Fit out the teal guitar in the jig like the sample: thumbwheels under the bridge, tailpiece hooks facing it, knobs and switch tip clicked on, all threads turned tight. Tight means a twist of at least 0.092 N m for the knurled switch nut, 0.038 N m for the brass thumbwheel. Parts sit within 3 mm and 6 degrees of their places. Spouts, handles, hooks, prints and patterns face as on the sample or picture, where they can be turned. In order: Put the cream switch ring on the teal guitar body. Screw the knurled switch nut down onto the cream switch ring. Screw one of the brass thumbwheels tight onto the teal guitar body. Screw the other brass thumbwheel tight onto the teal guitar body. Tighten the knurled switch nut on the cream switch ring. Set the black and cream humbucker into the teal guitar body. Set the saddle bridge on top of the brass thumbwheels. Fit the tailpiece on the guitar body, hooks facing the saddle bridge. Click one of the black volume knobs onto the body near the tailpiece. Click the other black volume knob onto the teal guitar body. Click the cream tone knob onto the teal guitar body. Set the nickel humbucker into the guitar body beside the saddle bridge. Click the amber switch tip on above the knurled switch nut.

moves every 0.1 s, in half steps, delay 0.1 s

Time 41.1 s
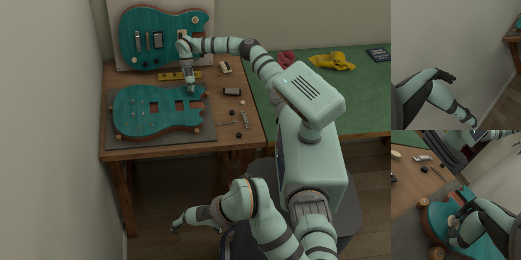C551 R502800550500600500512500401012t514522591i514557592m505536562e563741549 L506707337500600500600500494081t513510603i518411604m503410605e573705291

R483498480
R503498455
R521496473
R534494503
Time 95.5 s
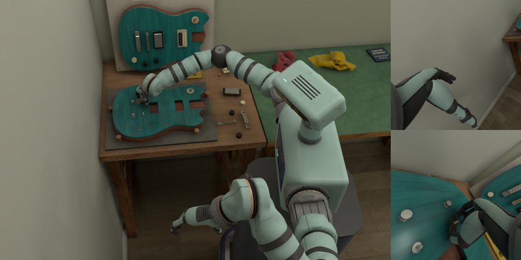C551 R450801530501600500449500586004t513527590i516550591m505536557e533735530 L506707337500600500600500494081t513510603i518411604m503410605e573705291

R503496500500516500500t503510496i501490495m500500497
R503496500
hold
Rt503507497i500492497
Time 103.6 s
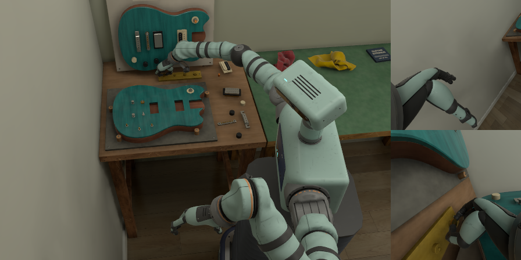C551 R470810586497595531402503481006t515526590i515550592m505538553e554746545 L506707337500600500600500494081t513510603i518411604m503410605e573705291

R503478497
R503474492t500506497i501494498
R504466482
R507454470
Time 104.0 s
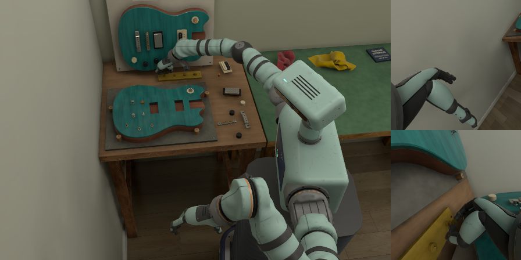C551 R470806585497595531402503481005t515525591i516549591m505538553e555742546 L506707337500600500600500494081t513510603i518411604m503410605e573705291

R506434463
R506414460
R507404459
R508400458
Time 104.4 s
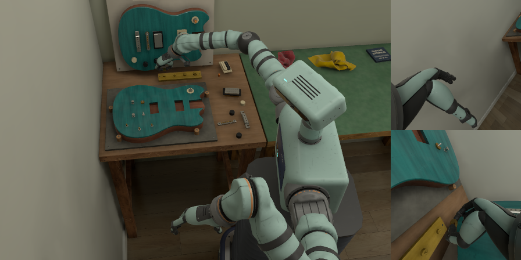C551 R471793578497595531402503482005t515525591i516548591m505538553e561731548 L506707337500600500600500494081t513510603i518411604m503410605e573705291

R507406462
R506420469
R504452482
hold
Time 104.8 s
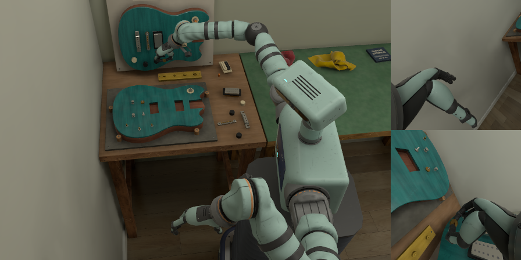C551 R472773570497595531402503482005t515525591i516548591m505538553e567722549 L507707337500600500600500494081t513510603i518411604m503410605e573705291

R503496500
hold
hold
hold
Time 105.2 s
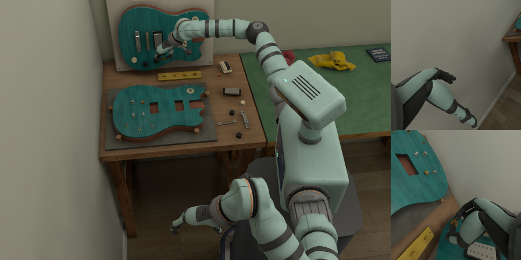C551 R472772569497595531402503482005t515525591i516548591m505538553e567721549 L506707337500600500600500494081t513510603i518411604m503410605e573705291

R501498496
R497502486500502500500t500507497i500496499
R489510469499506501500e487496496
R480518452499510501500e479496493
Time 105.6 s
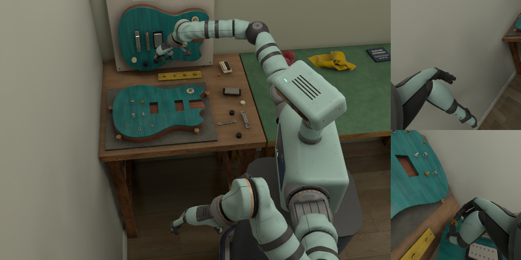C551 R471773567497595530402503483005t515525591i516549591m505538553e567721549 L507707337500600500600500494081t513510603i518411604m503410605e573705291

R476522434497514500500e472492489
R472524418496518499500e465492484
R470522405496522501500e453488479
R470520397496526501500e443486472
